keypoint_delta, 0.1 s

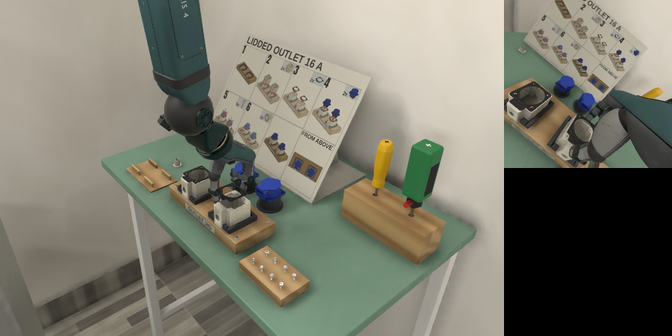R -37 508 712, -10 99 2, 77 7 63, 33, tips 15 12 125, 15 78 126, 6 43 72. Base. Camera 608, 0 54 84, 100 -1 0

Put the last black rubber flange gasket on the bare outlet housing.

R504507503497499496490502490t500501500i500499500m500500501 B500500500
